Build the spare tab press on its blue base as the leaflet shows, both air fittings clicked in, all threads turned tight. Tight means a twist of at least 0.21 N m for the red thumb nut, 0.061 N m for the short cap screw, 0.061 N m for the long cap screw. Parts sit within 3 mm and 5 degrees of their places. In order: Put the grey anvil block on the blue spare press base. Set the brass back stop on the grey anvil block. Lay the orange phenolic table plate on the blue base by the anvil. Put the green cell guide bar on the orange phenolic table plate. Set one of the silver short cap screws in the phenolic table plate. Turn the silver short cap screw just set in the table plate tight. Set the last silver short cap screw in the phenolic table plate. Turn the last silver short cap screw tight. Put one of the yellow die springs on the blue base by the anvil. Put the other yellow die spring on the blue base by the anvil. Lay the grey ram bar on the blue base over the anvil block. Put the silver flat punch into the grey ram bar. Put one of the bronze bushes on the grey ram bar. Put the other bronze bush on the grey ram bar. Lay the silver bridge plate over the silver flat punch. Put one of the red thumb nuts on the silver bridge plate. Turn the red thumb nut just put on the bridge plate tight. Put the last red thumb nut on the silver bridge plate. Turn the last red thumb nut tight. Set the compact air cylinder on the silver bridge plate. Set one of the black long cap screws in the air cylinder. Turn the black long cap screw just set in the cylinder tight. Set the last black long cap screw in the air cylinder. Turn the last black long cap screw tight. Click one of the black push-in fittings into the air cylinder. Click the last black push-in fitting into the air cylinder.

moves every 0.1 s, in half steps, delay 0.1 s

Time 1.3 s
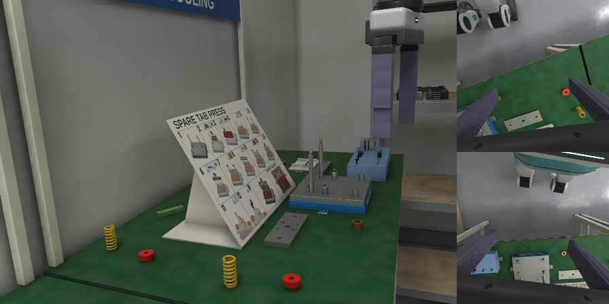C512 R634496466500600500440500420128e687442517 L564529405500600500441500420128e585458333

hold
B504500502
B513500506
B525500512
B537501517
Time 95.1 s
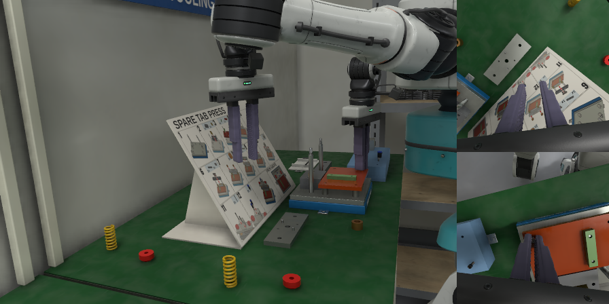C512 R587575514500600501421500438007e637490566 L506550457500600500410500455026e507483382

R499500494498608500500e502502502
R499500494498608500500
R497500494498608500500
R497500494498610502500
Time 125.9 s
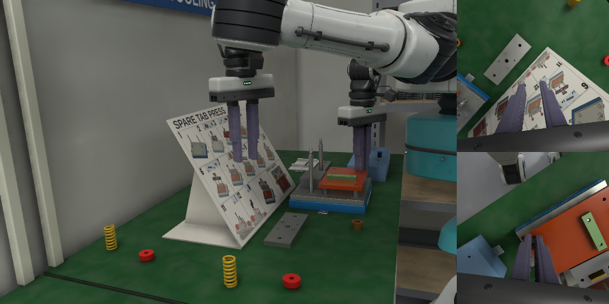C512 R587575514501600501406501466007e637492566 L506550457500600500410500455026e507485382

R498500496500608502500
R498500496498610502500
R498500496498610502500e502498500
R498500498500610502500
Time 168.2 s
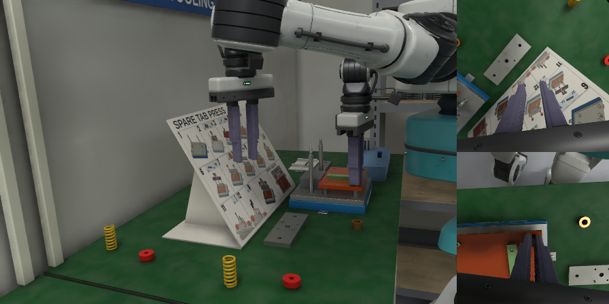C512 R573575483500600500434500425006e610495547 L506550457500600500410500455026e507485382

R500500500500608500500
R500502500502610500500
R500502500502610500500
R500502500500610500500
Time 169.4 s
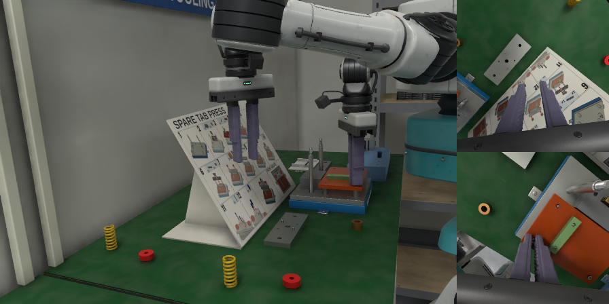C512 R573575483500600500507500600006e610496547 L506550457500600500410500455026e507485382

R498502500500610500500
R500502500500610500500
R500502500502610500500e500512500 Le500500498
R500502500502610500500
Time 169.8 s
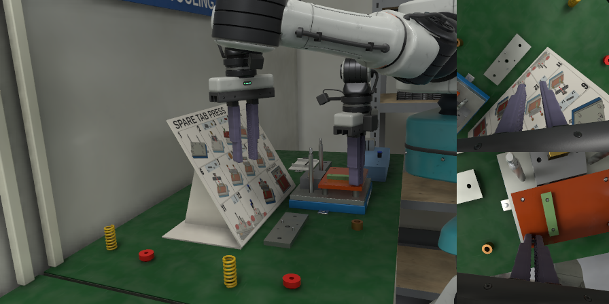C512 R573575482500600499578501562006e610497548 L506550457500600500410500455026e507485382

R500502500500610500500
R500502500500598500500
R500502502500558500500
R500502500500520500500
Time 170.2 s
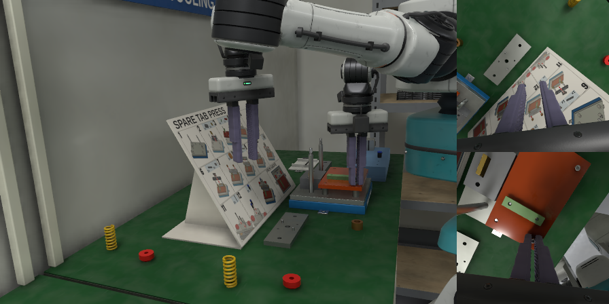C512 R573575482499600500599501487006e610499547 L506550457500600500410500455026e507485382

hold
hold
R500502500500498500510
R500502502500498500508
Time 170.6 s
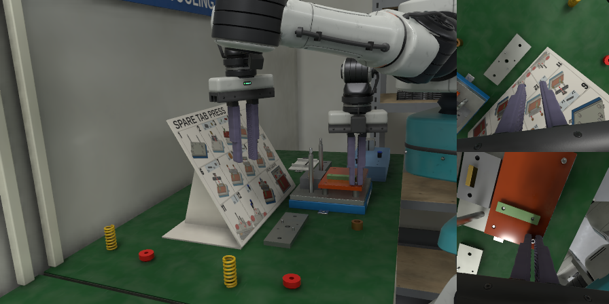C512 R573575482499600500598501478006e610499547 L506550457500600500410500455026e507485382

hold
hold
R500500498500490500500
R500500498500450500500
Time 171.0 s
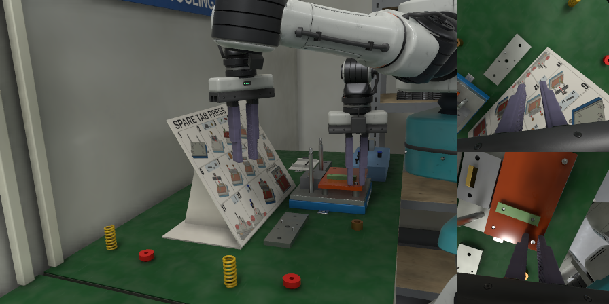C512 R573575483499600500598501479014e610500548 L506550457500600500410500455026e507485382

R500500500500410498500
R500500500500392498500
R500500500500390500500
R500500500500390502500
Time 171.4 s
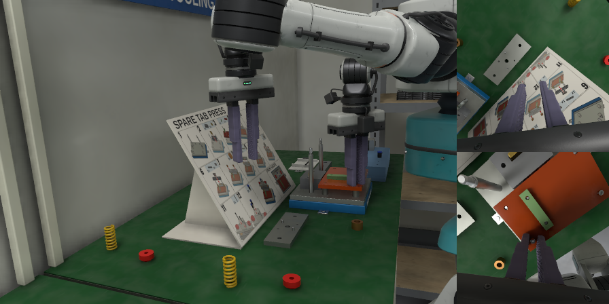C512 R573575482500600500590500544014e610499547 L506550457500600500410500455026e507485382

R500500502500390502500
R498500502502390500500
R498500500502390500500
R500500498500390500500
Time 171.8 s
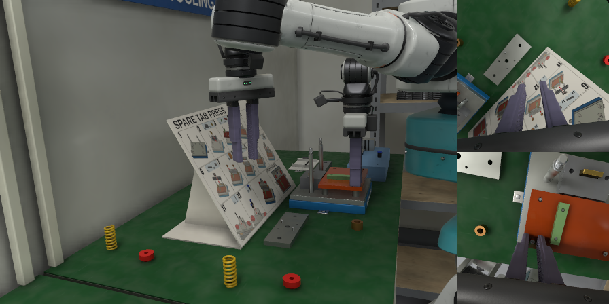C512 R573575483500600501528499596014e610498547 L506550457500600500410500455026e507485382

R502500500500390500500
R500500502500392500500
R498498500500392500500
R500498500500390500500
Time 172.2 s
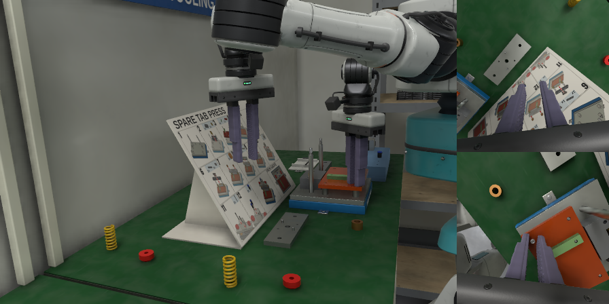C512 R573575483499600500448499586014e610497547 L506550457500600500410500455026e507485382

R500500500500390500500
R500500500500390500500
R500500500502390500500
R500500500502390500500
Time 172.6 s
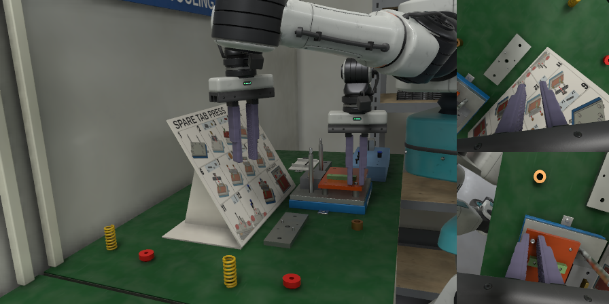C512 R573575483499600500402499519014e610496547 L506550457500600500410500455026e507485382

R500500498500390498500
R500500500500392498500
R500500500500392500500
R500500500500390500500
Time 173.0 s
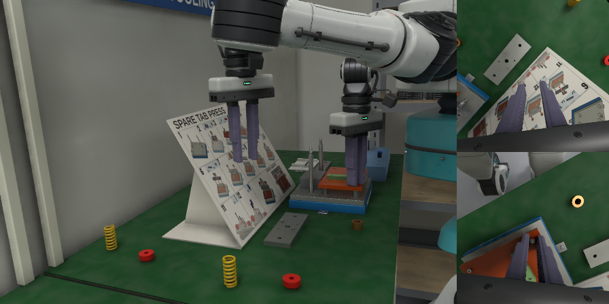C512 R573575483500600500419500441014e610496547 L506550457500600500410500455026e507485382

R500500500500390500500e498490496
R500502500500390500500
R500502500500390500500
R500500500500390500500
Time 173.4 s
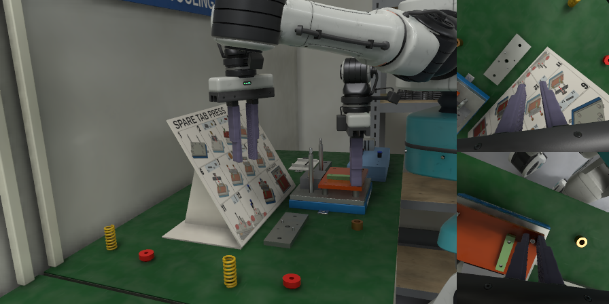C512 R573575482500600499490499401014e610494547 L506550457500600500410500455026e507484382

R500498500500390500500
R500500500500390500500
R500500500500402500500
R500500500500442500500
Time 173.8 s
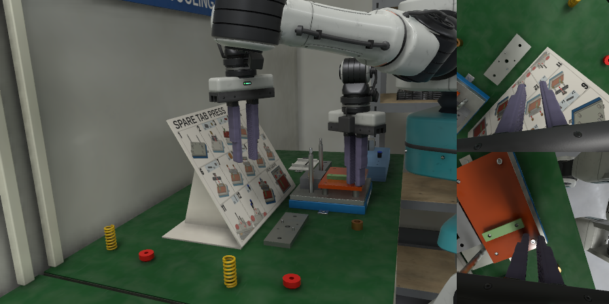C512 R573575483500600499566499425014e610494547 L506550457500600500410500455026e507484382

R500500500500480502500
hold
hold
R500500500500500500485
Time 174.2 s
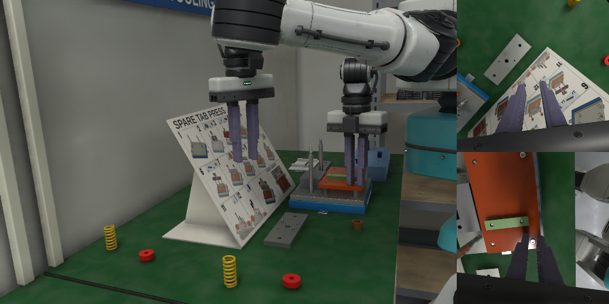C512 R573575482500600499578500437014e610494547 L506550457500600500410500455026e507484382

hold
hold
hold
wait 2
R500500500500512500500
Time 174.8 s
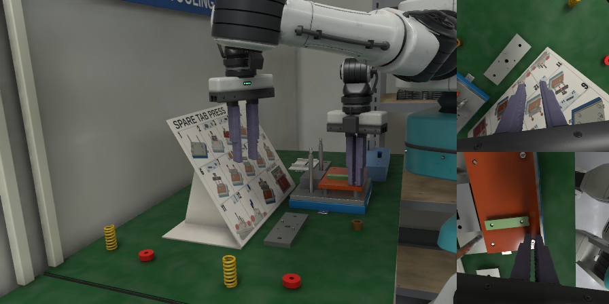C512 R573575482500600499578500437007e610494547 L506550457500600500410500455026e507484382

R500500500500552498500
R500500500500590498500
R500500500500606498500
R500500500500608500500
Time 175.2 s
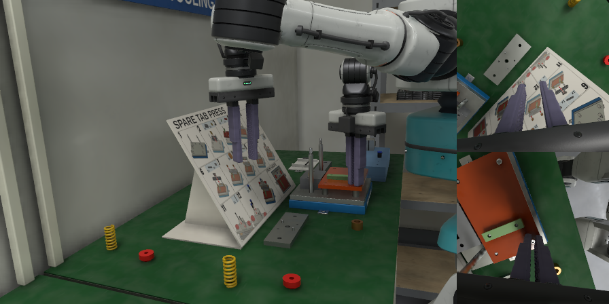C512 R573575483500600499550499414007e610495547 L506550457500600500410500455026e507484382

R500500500500610500500
R500500500500610498500
R500500500500610498500
R500500500500610498500
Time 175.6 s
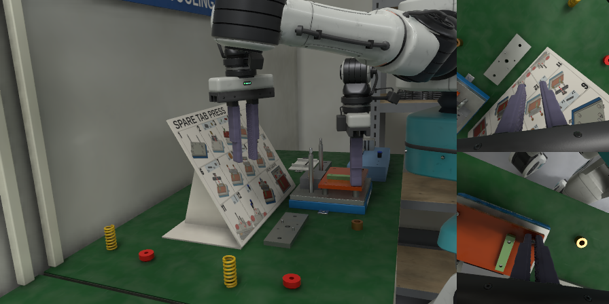C512 R573575483500600499470499405007e610495547 L506550457500600500410500455026e507484382

R500500500500608500500
R500500500500608500500e500494500
R500500500500610500500
R500500500500610500500
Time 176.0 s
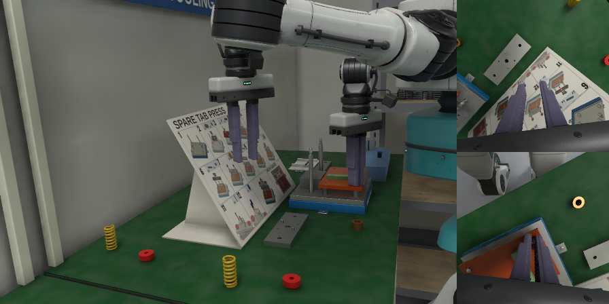C512 R573575483500600499410500457007e610495547 L506550457500600500410500455026e507484382

R500498500500610500500
R500498500500610500500
R500498500500610500500
R500498500500610500500
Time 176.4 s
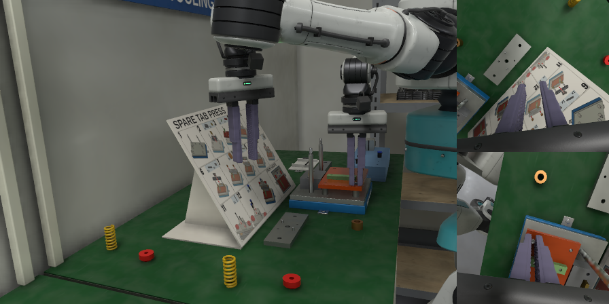C512 R573575483500600499408500538007e610495547 L506550457500600500410500455026e507484382

R500498500500610500500
R500498500500610500500e500498498
R500498500500608500500
R500498500500608500500
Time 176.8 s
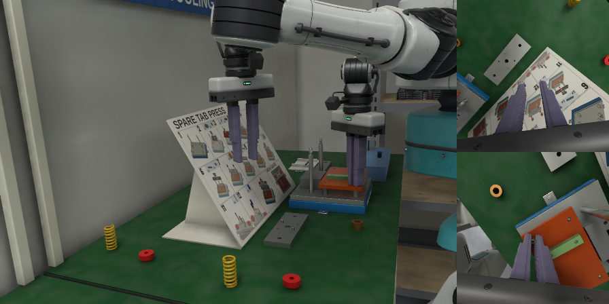C512 R573575483499600500466500594007e610496547 L506550457500600500410500455026e507484382

R500498500500610500500
R500498500500610500500
R500498500500610500500
R500498500500610500500
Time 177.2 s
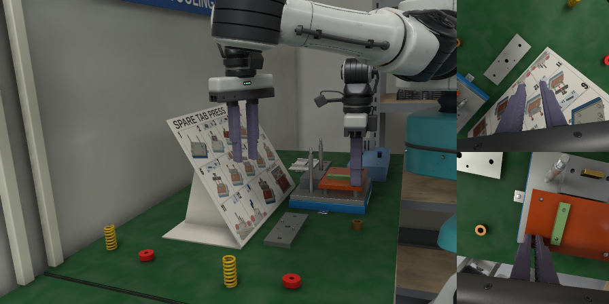C512 R573575483499600500546500589007e610497547 L506550457500600500410500455026e507484382

R500498500500610500500e498498500
R500498500500610500500
R500498500500610500500
R500498500500598500500
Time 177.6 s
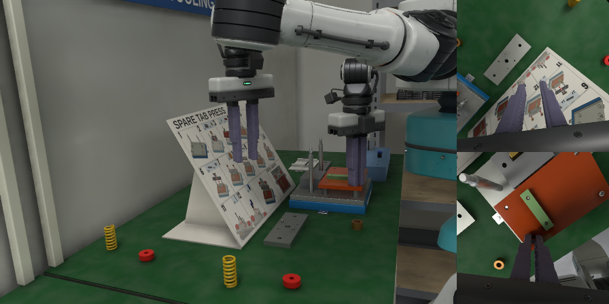C512 R573575482500600500597500526007e610497547 L506550457500600500410500455026e507484382

R500498500500558500500
R500498500500520500500
hold
hold
